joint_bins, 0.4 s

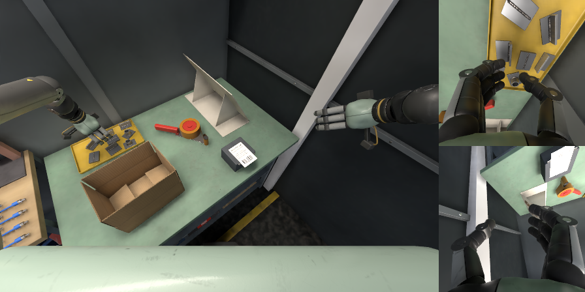R joints 6 87 1 125 -58 -5 19, 528 -360 328, 58 26 -77, -29 95 11, 59, tips 0 -40 145, 23 37 146, 0 37 146, -23 38 146. L joints 89 50 -124 52 -51 20 -32, 628 543 108, 17 -4 -99, 68 73 9, 24, tips 0 22 145, 23 -20 147, 0 -20 147, -23 -20 147. Torso joints 832. Base. Head 0 55. Camera 127 1 747, 57 0 -82, 0 -100 0

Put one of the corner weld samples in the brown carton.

126 122 136 130 123 123 114 119 128 128 128 128 128 128 128 128 128 128 128 128 124 130 134 125 127 126 119 49 128 128 128 128 128 128 128 128 128 128 128 128 127 128 128 128 128 128
